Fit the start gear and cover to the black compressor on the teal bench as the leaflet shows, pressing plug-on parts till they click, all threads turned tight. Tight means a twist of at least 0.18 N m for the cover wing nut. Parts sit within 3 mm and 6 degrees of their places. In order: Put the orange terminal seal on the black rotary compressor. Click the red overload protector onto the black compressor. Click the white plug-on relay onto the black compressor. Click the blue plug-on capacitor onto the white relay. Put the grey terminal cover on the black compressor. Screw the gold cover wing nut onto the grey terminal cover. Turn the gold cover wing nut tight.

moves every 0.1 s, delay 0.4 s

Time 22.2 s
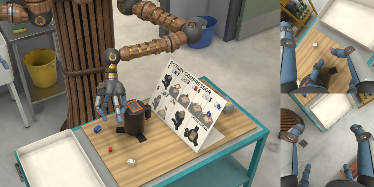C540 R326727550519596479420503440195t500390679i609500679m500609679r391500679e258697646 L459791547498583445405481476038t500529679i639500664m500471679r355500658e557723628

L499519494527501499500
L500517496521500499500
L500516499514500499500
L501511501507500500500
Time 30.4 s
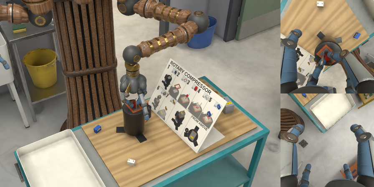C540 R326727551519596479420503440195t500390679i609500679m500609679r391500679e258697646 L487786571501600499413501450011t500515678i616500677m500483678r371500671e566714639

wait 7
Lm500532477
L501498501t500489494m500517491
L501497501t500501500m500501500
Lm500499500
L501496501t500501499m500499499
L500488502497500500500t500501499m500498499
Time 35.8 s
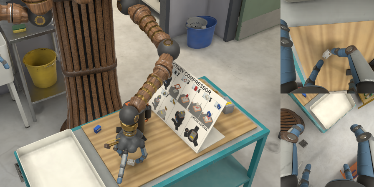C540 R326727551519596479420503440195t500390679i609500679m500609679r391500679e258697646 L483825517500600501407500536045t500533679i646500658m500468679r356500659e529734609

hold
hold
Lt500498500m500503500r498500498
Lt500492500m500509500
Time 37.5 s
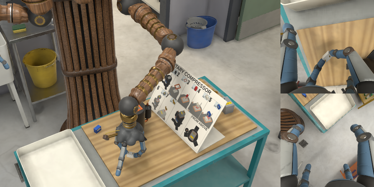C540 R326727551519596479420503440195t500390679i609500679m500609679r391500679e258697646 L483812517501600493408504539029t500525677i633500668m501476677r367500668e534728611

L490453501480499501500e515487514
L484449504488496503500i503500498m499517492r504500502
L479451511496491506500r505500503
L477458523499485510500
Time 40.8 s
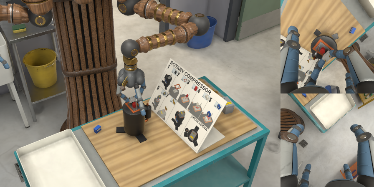C540 R326727551519596479420503440195t500390679i609500679m500609679r391500679e258697646 L484782576500600499410500456028t500524677i626500673m500477677r378500675e567718640

L501506501
L501510501
L501513502
L501515502
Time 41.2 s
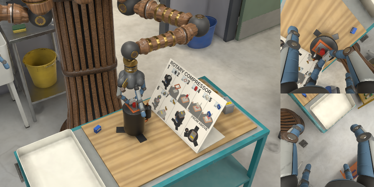C540 R326726551519596479420503440195t500390679i609500679m500609679r391500679e258697646 L484785576500600499410500456027t500524677i626500673m501477677r378500675e567719640

L501516501
L501514501
L501512501
L501507501
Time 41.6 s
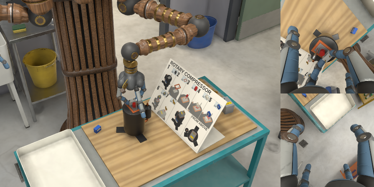C540 R326726551519596479420503440195t500390679i609500679m500609679r391500679e258697646 L484787576500600498410499456027t500524677i626500673m501477676r378500675e568720640

L501501501
L501498502
L501496502
L501496502
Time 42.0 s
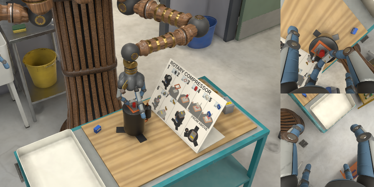C540 R326727551519596479420503440195t500390679i609500679m500609679r391500679e258697646 L484787576500600498410499456027t500523676i627500673m501477676r378500675e568721640

hold
hold
hold
L501499502
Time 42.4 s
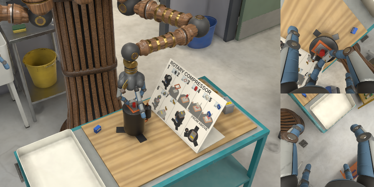C540 R326727551519596479420503440195t500390679i609500679m500609679r391500679e258697646 L484786576500600499410500456027t500524677i627500673m501477677r378500675e568720640

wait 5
Lt500478487
hold
Lt500479488m499529482
Lt500490495i501500499m500515493
L500497501t500501500i501500500m500501500
Lm500499500
Lt500501499i502500499m500499499
L499492502498500501500t500501499m500499499
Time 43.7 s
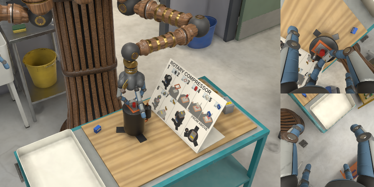C540 R326727551519596479420503440195t500390679i609500679m500609679r391500679e258697646 L484786576500600499410500456027t500524677i627500673m501477677r378500675e568720640

L495483503494500501500t500503500i499500501m500498499
L487481506487500501500t500506501i508500494m499493500r489500493
L477485509478499503500t500506501i509500494m499493501r483500488
L470494510473498504500i515500488m499494502r482500487
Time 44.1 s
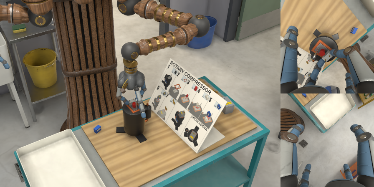C540 R326726551519596479420503440195t500390679i609500679m500609679r391500679e258697646 L484785576500600498410499456032t500527677i627500672m501474678r378500675e568719640

L467504509471496505500t500502501i514500489r486500489e505508505
L462515506476494507500t500501501i510500492m500498501r491500493e495510491
L456527501486490509500r494500495e480523471
L454537495496487510500i505500496
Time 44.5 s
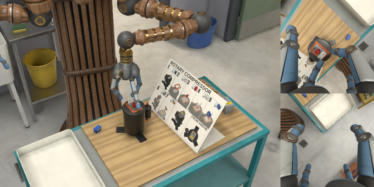C540 R326727551519596479420503440195t500390679i609500679m500609679r391500679e258697646 L476778578497596474411486457044t500532678i631500670m500469678r367500668e570717644

L457544490503485510500i505500496
L464541488511486507500i505500496
L473534490522490502500i504500496
L480527491529494499500
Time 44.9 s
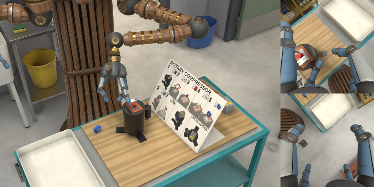C540 R326726551519596479420503440195t500390679i609500679m500609679r391500679e258697646 L458787578493584447420464453048t500534679i640500663m500466679r355500659e566722638

L484523492529496498500
L488523494524497498500
L492521496516499498500
L496516499508500499500
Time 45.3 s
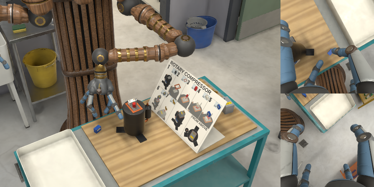C540 R326727551519596479420503440195t500390679i609500679m500609679r391500679e258697646 L443804573496594467433474431048t500534679i644500659m500466679r355500658e550737622

hold
hold
L501499501
L501500500500500500500
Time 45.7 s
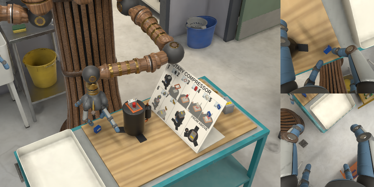C540 R326727551519596479420503440195t500390679i609500679m500609679r391500679e258697646 L438815571500600499435500424048t500534679i646500657m500466679r355500658e535740613

hold
hold
hold
hold
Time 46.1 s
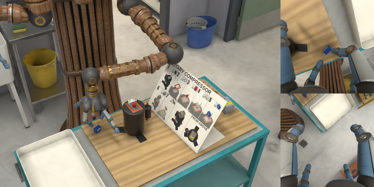C540 R326726551519596479420503440195t500390679i609500679m500609679r391500679e258697646 L438815571500600500435500424048t500534679i646500657m500466679r355500658e534741613

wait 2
L500508501500499500500
L500517501500498500500
L500521502500498500500
L501520501
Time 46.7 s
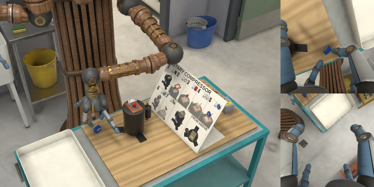C540 R326726551519596479420503440195t500390679i609500679m500609679r391500679e258697646 L438816571500600500435500424048t500534679i646500657m500466679r355500658e534741613

L501517501499499500500e499514503
L500511502
L501504502
L501501501
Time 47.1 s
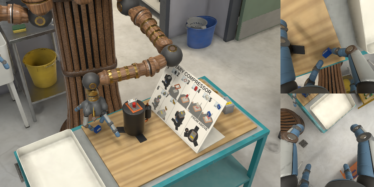C540 R326727551519596479420503440195t500390679i609500679m500609679r391500679e258697646 L438823571500600501437501423048t500534679i646500657m500466679r355500658e534745613

L500500501500500501500
L500499501
Lt500497500m500503500
Lt500491500m500508500
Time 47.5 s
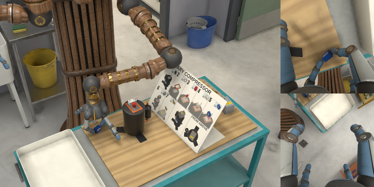C540 R326727551519596479420503440195t500390679i609500679m500609679r391500679e258697646 L438827571500600500437500422048t500534679i646500657m500466679r355500658e533748614

Lt500496500m500503500
Lt500495498i498500502m500507497r502500502
Lt500497500i500500501m500502500r499500500
Lt500495500m500504500
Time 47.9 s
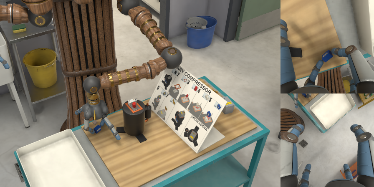C540 R326727551519596479420503440195t500390679i609500679m500609679r391500679e258697646 L438827571500600500437500422045t500532679i646500657m500467679r355500658e534749614

L501498501t500501500m500499500
L502490501t500496497i498500502m500508496r504500503
L504480501t500491494i495500504m500516491r507500506
L510469500498502500500t500488493i491500507m500518490r508500506
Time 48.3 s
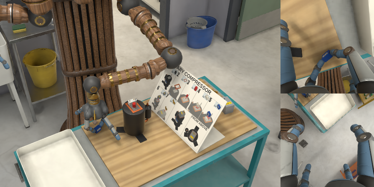C540 R326727551519596479420503440195t500390679i609500679m500609679r391500679e258697646 L438827571500600500437500422034t500526679i646500658m500473678r355500658e534749614

L517462500494504500500i491500507m500517491r508500506
L520464502485504501500t500488494i492500506r508500506
L520469504476505502500i492500506r508500505
L519472505471505502500i492500505r508500505e537491527
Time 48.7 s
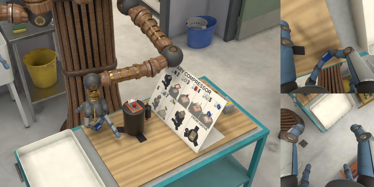C540 R326727551519596479420503440195t500390679i609500679m500609679r391500679e258697646 L439821571499600499437499422031t500525678i642500661m500475677r358500661e535746614

L517472505471506502500i492500505r508500505e533496528
L518464504478508500500i494500504r508500505
L521456504486509497500i493500504r508500505
L526453505493509495500i495500502r509500504
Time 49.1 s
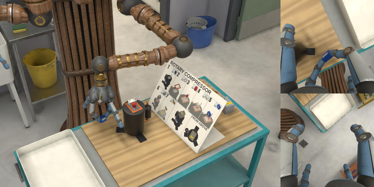C540 R326727551519596479420503440195t500390679i609500679m500609679r391500679e258697646 L447806570497596472432478430030t500525677i632500669m500475677r368500668e547737620

L530454506499509495500i498500501r508500504
L534464507506508495500i498500501
L537476508512506495500i496500502
L533486505520503495500i497500501
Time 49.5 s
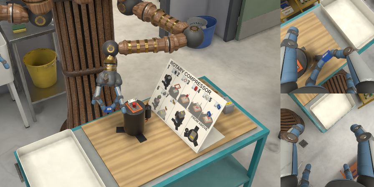C540 R326727551519596479420503440195t500390679i609500679m500609679r391500679e258697646 L456789571493584446424460449030t500525677i623500674m500475677r377500674e561730632

L527491502527502495500
L522494500528502496500i498500500
L519496501525501497500i497500501
L518499503518500498500
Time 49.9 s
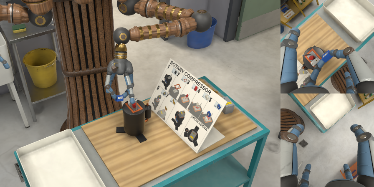C540 R326726551519596479420503440195t500390679i609500679m500609679r391500679e258697646 L471775574494590456416472454030t500525677i619500676m500475677r384500677e571715644

L517501504511500499500
L511501503505500499500
L504500502
hold
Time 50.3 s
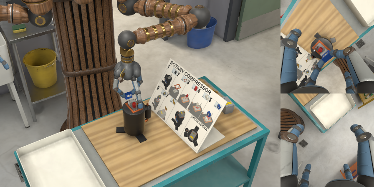C540 R326727550519596479420503440195t500390679i609500679m500609679r391500679e258697646 L480774575499600493413495450030t500525677i617500676m500475677r384500677e567707641

hold
hold
hold
hold
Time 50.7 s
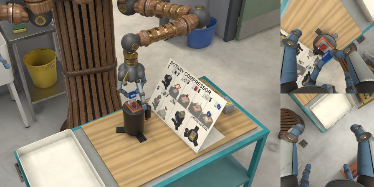C540 R326726551519596479420503440195t500390679i609500679m500609679r391500679e258697646 L484774576500600500413500450030t500525677i616500677m500475677r384500677e567707641

hold
hold
hold
L500502501t500482491i501500500m500525486r499500499
L499505501499500499500t500479488m500530482
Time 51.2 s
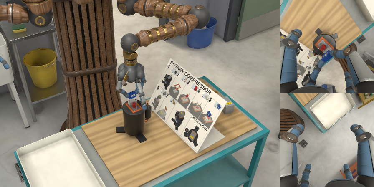C540 R326727551519596479420503440195t500390679i609500679m500609679r391500679e258697646 L484774576500600500413500450030t500525677i616500677m500475677r384500677e567707641

L499507501m500530481r500500499
L500506501t500479487i499500500m500531481r501500500
L501506502
L501505502r500500501
L501505501
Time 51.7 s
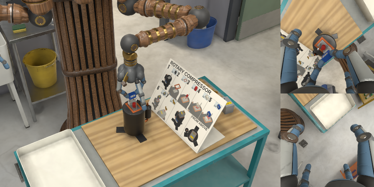C540 R326727551519596479420503440195t500390679i609500679m500609679r391500679e258697646 L484776576501600499413500450029t500524677i617500677m500475677r384500677e566707640

L501506501
L501509501
L501512501
L501515501
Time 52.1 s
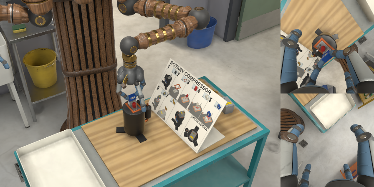C540 R326727551519596479420503440195t500390679i609500679m500609679r391500679e258697646 L484778576501600499413500450029t500524677i616500677m500475677r384500676e567709640

L501516501
L501514501
L501512501
L501506501
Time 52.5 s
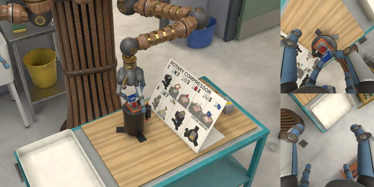C540 R326726551519596479420503440195t500390679i609500679m500609679r391500679e258697646 L484780576501600499413500450029t500523676i616500677m500475676r384500677e567710640

L501501501
L501498501
L501495502
hold
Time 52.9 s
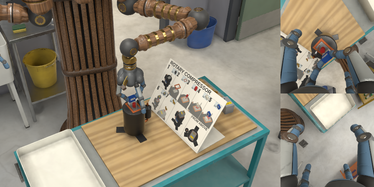C540 R326727551519596479420503440195t500390679i609500679m500609679r391500679e258697646 L483781576501600498413500450029t500523675i616500677m500474676r384500677e566710640

hold
hold
hold
L501499502
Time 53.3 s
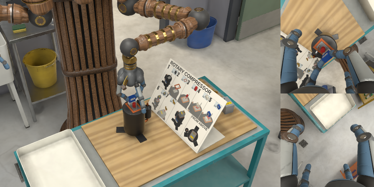C540 R326727551519596479420503440195t500390679i609500679m500609679r391500679e258697646 L484780576501600499413500450029t500524676i616500677m500475677r384500677e566710640

hold
hold
R501499502
hold
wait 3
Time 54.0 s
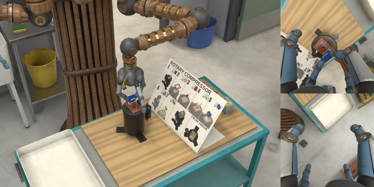C540 R326726551519596479420503440195t500390679i609500679m500609679r391500679e258697646 L484780576501600499413500450029t500524677i616500677m500475677r384500677e567709640

Lt500479488m500529482
L501498501t500490495m500515493
L500497501t500501500m500501500
L500497501m500499500
L501496501t500501499m500499499
L505489503498500499500t500501499m500499499
L511482506495500497500t500503499m500498499
L521479511488498493500t500511501i514500493m500490501r486500493
L528478515481496490500t500514502i521500489m500486502r483500491
L534479518476494488500t500512502i520500488r479500487
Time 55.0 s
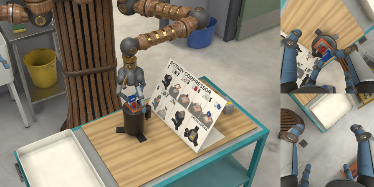C540 R326726551519596479420503440195t500390679i609500679m500609679r391500679e258697646 L484779576501600499413500450034t500526677i616500677m500473678r384500677e567709640

L537481519474490489500i515500489m500492501r483500487e518480542
L541480520477485495500i510500492r488500491e521491548
L547479521482481501500t500501500i512500490r491500493e523499555
L551479522488477508500
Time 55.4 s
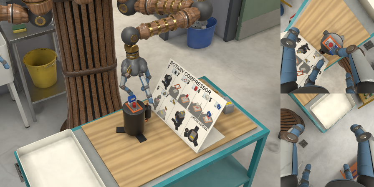C540 R326727551519596479420503440195t500390679i609500679m500609679r391500679e258697646 L492771579511598481415500447051t500536678i627500672m500465678r374500672e572700650

L551479523491473513500i505500496
L550480522491471516500i501500499r499500499
L549483521490469517500
L549487520490468517500
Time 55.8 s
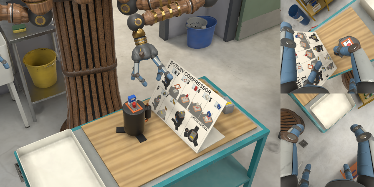C540 R326726551519596479420503440195t500390679i609500679m500609679r391500679e258697646 L511761587527585454428486432065t500542679i641500662m500458679r356500659e581694673

L550491519490467517500r498500498
L550498516489467517500
L550505514489467518500
L549513511489466518500
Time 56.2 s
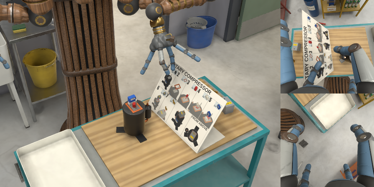C540 R326726551519596479420503440195t500390679i609500679m500609679r391500679e258697646 L533752596527584453470461413065t500542679i646500658m500458679r356500659e589702701

L548518509489466518500
L546523508489466517500
L545526507489467517500
L544530506490468517500r497500497
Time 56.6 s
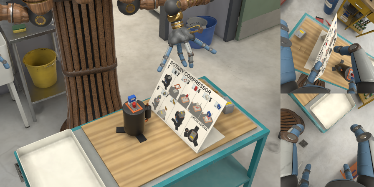C540 R326726551519596479420503440195t500390679i609500679m500609679r391500679e258697646 L555751603527584453528447420065t500542679i646500658m500458679r356500659e590715722

L543533506490468517500
L542535506490470516500
L541538506492472515500
L539541505497474515500
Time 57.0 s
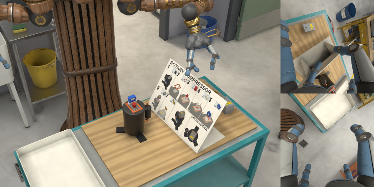C540 R326726551519596479420503440195t500390679i609500679m500609679r391500679e258697646 L576761606527584453576451457065t500543679i646500658m500458679r356500660e588733734

L535542503504477515500
L529540501513482516500
L523536500521487517500
L517533499523491516500
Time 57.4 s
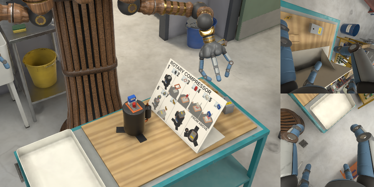C540 R326726551519596479420503440195t500390679i609500679m500609679r391500679e258697646 L596777609526585454596472504065t500543679i646500658m500458679r356500660e583753739

L512531499521494513500
L507527500514496507500
L502521501508498503500
L500511502
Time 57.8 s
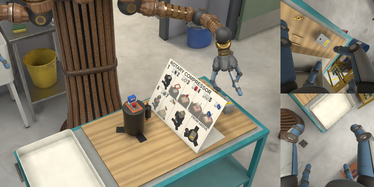C540 R326726551519596479420503440195t500390679i609500679m500609679r391500679e258697646 L609796610513596476595494530065t500543679i646500658m500458679r356500660e585754727

hold
hold
L499499501500500500500
hold
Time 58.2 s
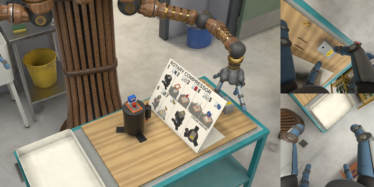C540 R327726551519596479420503440195t500390679i609500679m500609679r391500679e258697646 L612809611500600499593500536065t500543679i646500658m500458679r356500660e588752712

hold
hold
L500499501
hold
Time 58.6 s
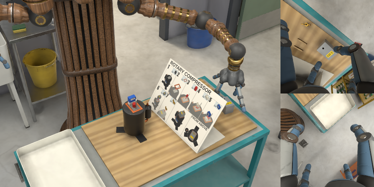C540 R326726551519596479420503440195t500390679i609500679m500609679r391500679e258697646 L612809611500600500593500536065t500543679i646500658m500458679r356500660e587752712

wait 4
L498499500
hold
hold
hold
L500510501
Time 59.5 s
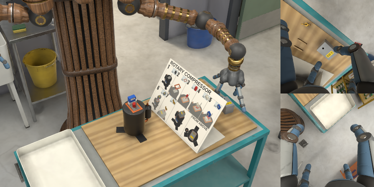C540 R326726551519596479420503440195t500390679i609500679m500609679r391500679e258697646 L612809611500600500593500536065t500543679i646500658m500458679r356500660e587752712

L500520501
L499522501
L500518501
L500514501
